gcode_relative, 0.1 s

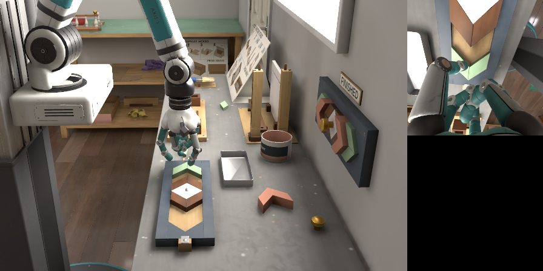R 388 -49 61, 0 0 -100, -69 73 0, 53, tips 0 -36 147, -21 7 87, 20 27 147, -20 27 147, 15 5 111. Base. Camera 437 -1163 622, 1 91 -41, 100 -1 0

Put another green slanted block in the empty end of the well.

G91 G1 X10.1 Y18.6 Z0.6 A0.0 B0.0 C-4.3 S53.3
